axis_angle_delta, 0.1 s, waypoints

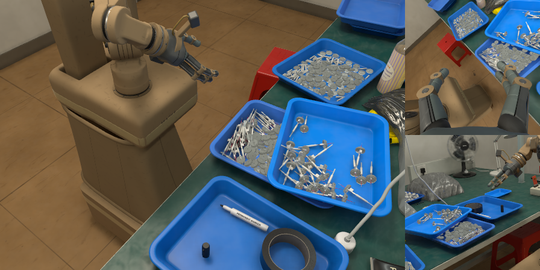R 351 -33 243, 29 76 -58, 79 -53 -30, 81, tips 0 -49 122, 10 47 123, -10 47 123. Camera 719 -547 642, -41 57 -71, 81 58 0

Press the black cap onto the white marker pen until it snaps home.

position: 2.5 -3.9 -1.6; rotation: -0.26 0.08 -0.96 9.3; gripper: 6.6; thumb: 0.0 0.5 0.0; index: 0.0 -1.2 -0.9; middle: 0.0 -1.2 -0.9
